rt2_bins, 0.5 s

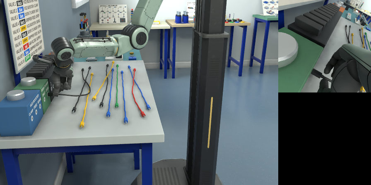R 591 214 897, 20 7 -98, 2 -100 -7, 5, tips 22 39 129, 24 74 131, 8 52 89, -13 48 79. Base. Camera 276 1443 1357, -3 -94 -35, -100 4 -1

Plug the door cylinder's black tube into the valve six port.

0 115 104 156 130 123 115 243 128 127 128 128 129 128 128 128 128 128 128 128 128 128 128
